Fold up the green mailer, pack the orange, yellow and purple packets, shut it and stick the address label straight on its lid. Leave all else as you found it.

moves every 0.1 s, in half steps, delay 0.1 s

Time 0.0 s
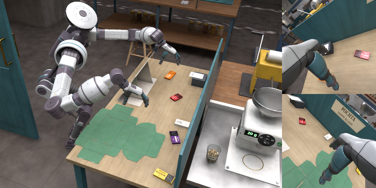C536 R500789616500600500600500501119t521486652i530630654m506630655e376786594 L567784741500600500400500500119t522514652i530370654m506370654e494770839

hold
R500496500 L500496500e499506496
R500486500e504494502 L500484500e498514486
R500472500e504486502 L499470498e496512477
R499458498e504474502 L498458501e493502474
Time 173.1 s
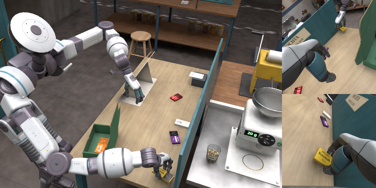C536 R542819505519598491560495580046t521518653i530584655m506585655e408781477 L497780617500600500424500565071t521488653i530396655m506396655e441719745

R428430512502530499500
R428428514503528501500
R428428512501528502500
R430426513501528502500
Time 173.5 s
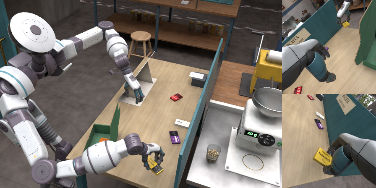C536 R525802508517598487578495563046t521518653i530584655m506585655e392781464 L497780617500600500424500565071t521488653i530396655m506396655e441719745

R436436511501526502500
R448448509501522502500
R470470505
R490490502501504502500
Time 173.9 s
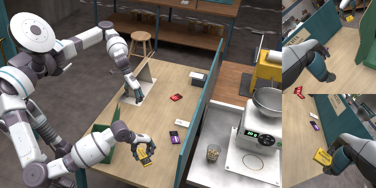C536 R513791510515598484587495550046t521518653i530584655m506585655e388780460 L497780617500600500424500565071t521488653i530396655m506396655e441719745

hold
hold
B499500500
B491500500
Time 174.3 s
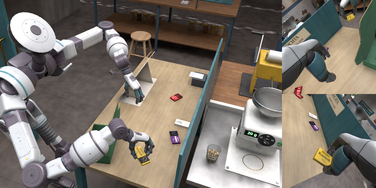C536 R512790510514598484588495548046t521518653i530584655m506585655e387779460 L497780617500600500424500565071t521488653i530396655m506396655e441719745

B476500499
B460500499
B450500499
B448499499
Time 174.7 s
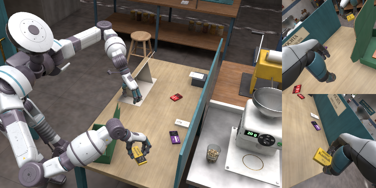C536 R506791512513598485588496548046t521518653i530584655m506585655e379779463 L491781619499600500424499565071t521488653i530396655m506396655e434719747

B455499499
B470500499
B488500500
hold
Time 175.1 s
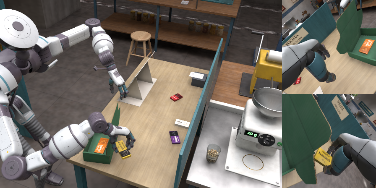C536 R484789519515598484588495548046t521518653i530584655m506585655e360780469 L470779626501600500424501566071t521488653i530396655m506396655e416719754

hold
hold
hold
hold
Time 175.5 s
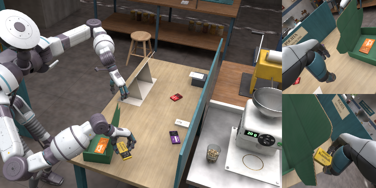C536 R487791518514598484588495548046t521518653i530584655m506585655e362780469 L473781625500600500424500565071t521488653i530396655m506396655e417719753

hold
hold
hold
hold
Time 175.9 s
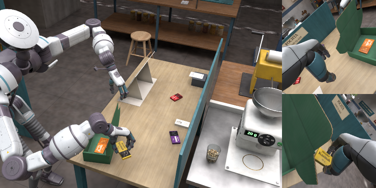C536 R486790519514598484588495548046t521518653i530584655m506585655e361779469 L472780626500600500424500565071t521488653i530396655m506396655e417719754

R499494498
R503472486500502500500
R508446469500506500500
R499422458500512500500
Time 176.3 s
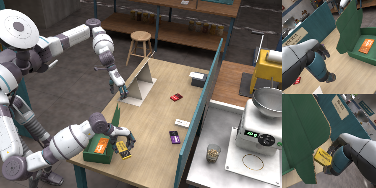C536 R487788518514598484588495547046t521518653i530584655m506585655e362779469 L471780626500600500424500565071t521488653i530396655m506396655e417719754

R482410458500516500500
R453414467500520500500
R429428476500522500500
R408454490500524500500
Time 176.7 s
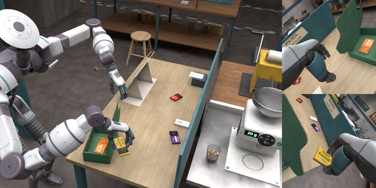C536 R481770509512598483593495536046t521518653i530584655m506585655e359770463 L472780626500600500424500565071t521488653i530396655m506396655e417719754

R398480502500526500500
R398510520498526501500
R405532532499526503500
R416552545499522503500
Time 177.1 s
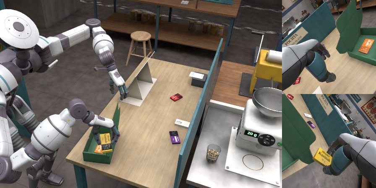C536 R463766509510598481598494521046t521518653i530584655m506585655e350771459 L472780626500600500424500566071t521488653i530396655m506396655e417719754

R429566555501520502500e465532503
R445574568501516502500
R460576575501514502500
R474574583499512503500
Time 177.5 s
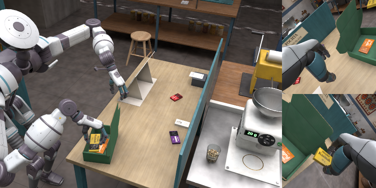C536 R448778520507598480600494506046t521518653i530584655m506585655e342778459 L472780626500600500424500565071t521488653i530396655m506396655e417719754

R484572587499510503500
R494568592498506501500
R500564594500504500500
R505558599500504500500t500517498i499490498m501494498e547546561
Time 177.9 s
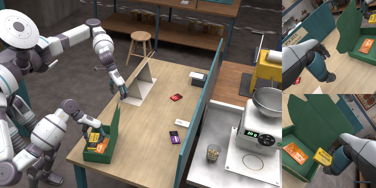C536 R444793537505598479600495499046t521518653i530584655m506585655e348789468 L472780626500600500424500565071t521488653i530396655m506396655e417719754

R511556596e549542562
R518560585e537540559
R517570568e519540550
R515578539500500500500e494532530
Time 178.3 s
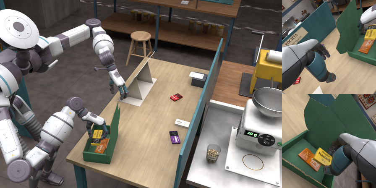C536 R446805556504598479600495497046t520518653i530584655m506585655e357798481 L472780626500600500424500565071t521488653i530396655m506396655e417719754

R510588515e473528513
R504580500e465522503
R501566497t501513499i500493498m500495498e468518499
R499544496t500504500i500497500m500498500
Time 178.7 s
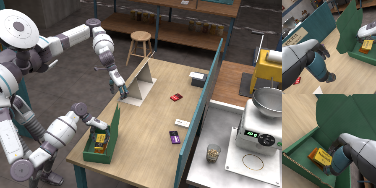C536 R449822562504598479600495496046t520518653i530584655m506585655e354804486 L472780626500600500424500565071t521488653i530396655m506396655e417718754

R499530498t500499500i500501500m500501500
R500514500
Ri500502500m500501500
Rt501500500i500502500m500501500
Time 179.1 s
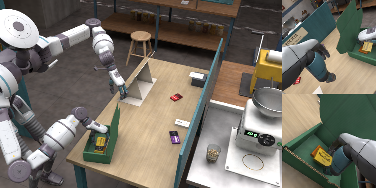C536 R449827562505598479600494496049t519515653i529584654m506586655e351806486 L471780626500600500424500565071t521488653i530396655m506396655e417718754

Rt501498500i500505501m500503500
R499510498t501495500i501511501m500509500
Rt501493500i501520501m500513500
Rt501496500i502523500
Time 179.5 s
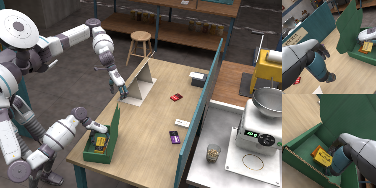C536 R449828562505598479600494497054t520513653i529585654m506590655e350806486 L471780626500600500424500565071t521488653i530396655m506396655e417718754

Rt501500500i502521499
Rt501503500i500502499
Rt500504500i499494500
Rt500504500i499492501
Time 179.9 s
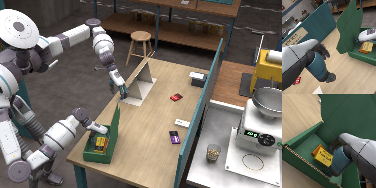C536 R449829562504598479600495497073t521510653i531608654m506600655e350806486 L472780626500600500424500565071t521488653i530396655m506396655e417718754

Rt500504500
hold
hold
R500470500 L526512490498494501500t500504500i500497500m500497500
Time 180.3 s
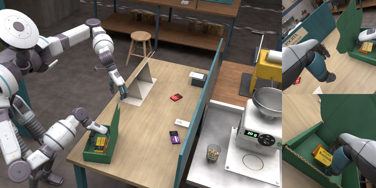C536 R449829562504598479600495497065t521515653i530600655m506600655e350806486 L472780626500600500424500565071t521488653i530396655m506396655e417718754

R500436500 L553522477496488500500t500505500i500495500m500495500
R497410499e538474494 L577534466496482500500
R493408492e537468490 L589538464496478500500
R481416473503500501500e514468475 L594540460494478500500
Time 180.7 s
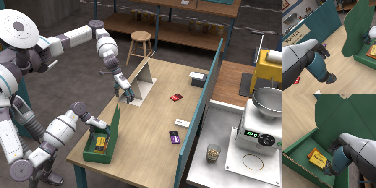C536 R448815561505598479600494497064t521515653i530600655m506600655e354804485 L483785621500600498419501558080t521492653i530392655m506392655e423719749

R468434450e482470458 L594538460493478498500
R458454424503500503500e449470440 L592540461493478498500
R459464409505500502500e426466430 L594538460495478498500
R458472401505500502500e412460426 L594540460495478498500
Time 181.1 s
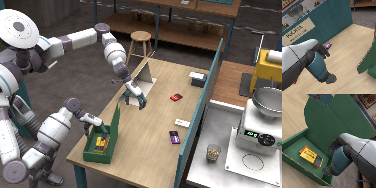C536 R441803550504598481600495497064t521515653i530600655m506600655e352797477 L502793613500600493411503545081t521492653i530392655m506391655e435721737

R458474401504500500500e406456429 L594542460494478496500
R458476401504500500500e401450431 L594542460492476497500
R458474401505500502500 L594540460493476498500
R456472401505500502500 L594538460493478498500e541520429
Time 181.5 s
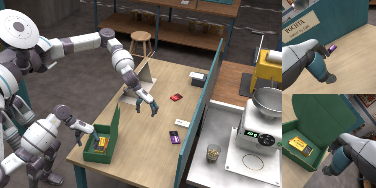C536 R433798530504599484600496497064t521515653i530600655m506600655e333788462 L522802604501599489405505530081t521492653i530392655m506391655e445724723

R455474404504500500500 L594540460495478498500e541522422
R453474405504500500500 L595542462495478498500e537526422
R451474405 L594540460495476498500e533530419
R449472406503500501500 L594538460492476497500e533530413
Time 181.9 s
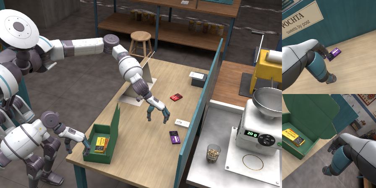C536 R423792510503599487600497497064t521515653i530600655m506600655e310774451 L541810596503599485401505515081t521492653i530392655m506391655e453729707

R446474409 L592542461494478496500e530534409
R449474412503500501500 L589540464495478498500e523534410
R452478418 L585536465495480498500e520532407
R459482432 L580532467495480498500e513530411
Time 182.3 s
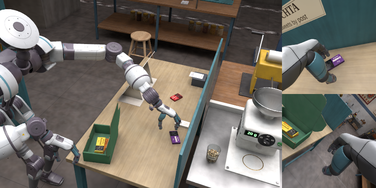C536 R412787492502599488600498497064t521515653i530600655m506600655e287751444 L559818588506598482400505499081t521492653i530392655m506391655e459735689

R468486450502502499500 L570532471497482497500e511530412
R482492470 L548522480497488497500e507522440
R492496486502500499500 L522510490
hold
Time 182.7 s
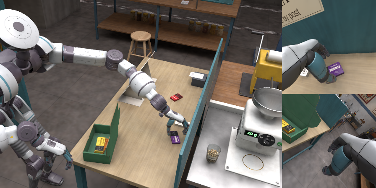C536 R407785482502599489600497497064t521515653i530600655m506600655e273728444 L571823582508598480401506489081t521492653i530392655m506391655e462741672

L501498502
hold
hold
R500502500
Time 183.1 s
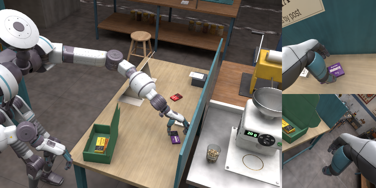C536 R407784482502599489600497497064t521515653i530600655m506600655e273726444 L572823583509598480401507489081t521492653i530392655m506391655e462741672

R500504500 L499500498
L499500498
hold
hold
R499500498 L497516510500498500500
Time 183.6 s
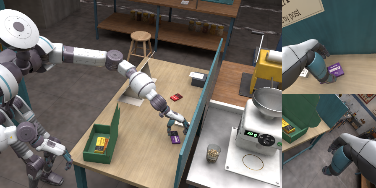C536 R407785482502599489600497497064t521515653i530600655m506600655e273726444 L572823582509598480401507489081t521492653i530392655m506391655e462741671

L494532517
L494548517502498499500
L497548510t500498500m500502500
R500500500 L497542503t500495500i500504500m500505500
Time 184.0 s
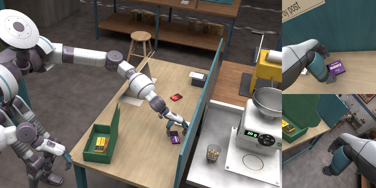C536 R407785482502599490600497497064t521515653i530600655m506600655e273726444 L571828585509598480401507488081t521492653i530392655m506391655e461744673

L501526502t500491500i500507500m500508500e500508494
L500514500t500489500i500510500m500510500
Lt500488500i500511500m500511500
Lt500488500i500511500m500511500
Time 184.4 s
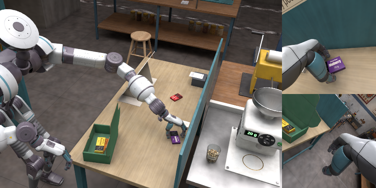C536 R406785482503599489600497497064t521515653i530600655m506600655e272726444 L570833585509598480401506488067t521488653i530400655m506401655e461746671

L504514500t500489500i500511500m500511500
Lt500489500i500511500m500511500
Lt500494500i500506500m500501500
Lt500498499i500502499m500501499
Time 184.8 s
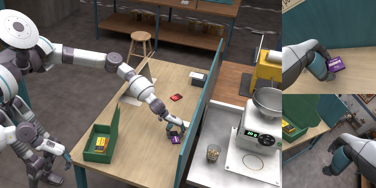C536 R406785482503599489600497497064t521515653i530600655m506600655e273726444 L570833585508598480401506488052t521484654i529412655m506412655e461746671

Lt500492499i500504499m500502499
Lt500486499i500508498m500505499
Lt500484499i500509498
Lt501482499i500510498m500506499
Lt501482498
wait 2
L500502500
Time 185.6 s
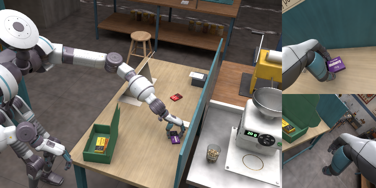C536 R406785482503599489600497497064t521515653i530600655m506600655e273726444 L570833585508598480401506488050t522484653i530415655m506414655e461746671

L498488501
L498472501
L496458501
L492458501
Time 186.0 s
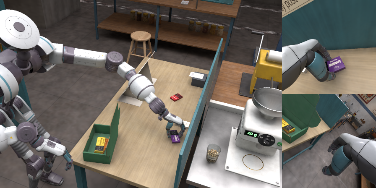C536 R407785482502599490600497497064t521515653i530600655m506600655e273726444 L570830585509598481401507488049t522484653i530414655m506414655e461745673

L494468500
L497484499
Le500490500
L500500500
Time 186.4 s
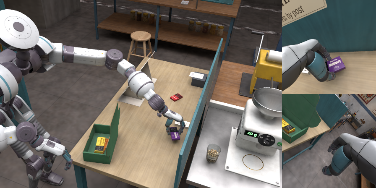C536 R406785482502599489600497497064t521515653i530600655m506600655e272726444 L569824585510598481401507488049t522484653i530414655m506414655e461742676

hold
hold
hold
hold
L501498502
